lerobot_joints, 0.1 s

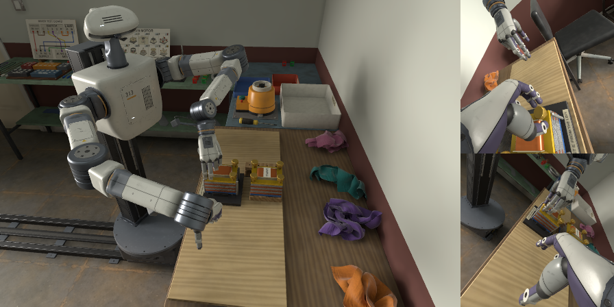R joints 92 34 -94 39 129 -101 -106, 627 -298 143, 0 1 -100, -41 91 1, 96, tips 15 -10 123, 24 103 125, 6 105 125, -10 40 66, -21 39 60. L joints 103 18 -105 106 71 -49 51, 494 -83 134, -1 1 -100, -67 74 1, 34, tips 15 -22 124, 23 -71 125, 6 -71 125, -10 -41 66, -22 -40 58. Torso joints 614. Base. Camera 963 -698 807, -41 68 -61, 86 50 -2
{"right_j1.pos": 91.6, "right_j2.pos": 33.8, "right_j3.pos": -93.9, "right_j4.pos": 39.1, "right_j5.pos": 128.9, "right_j6.pos": -100.5, "right_j7.pos": -105.7, "right_grip.pos": 100, "right_thumb_x.pos": 14.7, "right_thumb_y.pos": -10.4, "right_thumb_z.pos": 123.2, "right_index_x.pos": 23.7, "right_index_y.pos": 102.8, "right_index_z.pos": 125.3, "right_middle_x.pos": 6.3, "right_middle_y.pos": 104.7, "right_middle_z.pos": 125.3, "right_ring_x.pos": -9.7, "right_ring_y.pos": 40.3, "right_ring_z.pos": 65.9, "right_little_x.pos": -21.4, "right_little_y.pos": 38.8, "right_little_z.pos": 59.6, "left_j1.pos": 103.3, "left_j2.pos": 18.1, "left_j3.pos": -105.4, "left_j4.pos": 106.3, "left_j5.pos": 70.8, "left_j6.pos": -49.2, "left_j7.pos": 51.2, "left_grip.pos": 36, "left_thumb_x.pos": 15.3, "left_thumb_y.pos": -22.0, "left_thumb_z.pos": 124.2, "left_index_x.pos": 23.3, "left_index_y.pos": -71.1, "left_index_z.pos": 125.0, "left_middle_x.pos": 6.4, "left_middle_y.pos": -71.5, "left_middle_z.pos": 125.2, "left_ring_x.pos": -9.8, "left_ring_y.pos": -40.8, "left_ring_z.pos": 65.8, "left_little_x.pos": -22.0, "left_little_y.pos": -39.6, "left_little_z.pos": 58.3, "t1.pos": 613.5, "forward.pos": 0.0, "left.pos": 0.0, "turn_left.pos": 0.0}

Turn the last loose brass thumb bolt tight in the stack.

{"right_j1.pos": 91.6, "right_j2.pos": 34.0, "right_j3.pos": -93.8, "right_j4.pos": 39.3, "right_j5.pos": 128.9, "right_j6.pos": -100.5, "right_j7.pos": -105.7, "right_grip.pos": 100, "right_thumb_x.pos": 14.8, "right_thumb_y.pos": -10.4, "right_thumb_z.pos": 123.2, "right_index_x.pos": 23.7, "right_index_y.pos": 104.4, "right_index_z.pos": 125.3, "right_middle_x.pos": 6.2, "right_middle_y.pos": 104.4, "right_middle_z.pos": 125.3, "right_ring_x.pos": -9.7, "right_ring_y.pos": 40.4, "right_ring_z.pos": 65.7, "right_little_x.pos": -21.2, "right_little_y.pos": 38.7, "right_little_z.pos": 59.6, "left_j1.pos": 100.3, "left_j2.pos": 13.6, "left_j3.pos": -101.2, "left_j4.pos": 107.8, "left_j5.pos": 60.5, "left_j6.pos": -68.4, "left_j7.pos": 79.3, "left_grip.pos": 36, "left_thumb_x.pos": 15.1, "left_thumb_y.pos": -22.1, "left_thumb_z.pos": 124.2, "left_index_x.pos": 23.3, "left_index_y.pos": -71.8, "left_index_z.pos": 124.9, "left_middle_x.pos": 6.4, "left_middle_y.pos": -72.2, "left_middle_z.pos": 125.3, "left_ring_x.pos": -9.8, "left_ring_y.pos": -39.9, "left_ring_z.pos": 66.3, "left_little_x.pos": -21.8, "left_little_y.pos": -39.6, "left_little_z.pos": 58.6, "t1.pos": 613.6, "forward.pos": 0.1, "left.pos": 0.0, "turn_left.pos": 0.0}
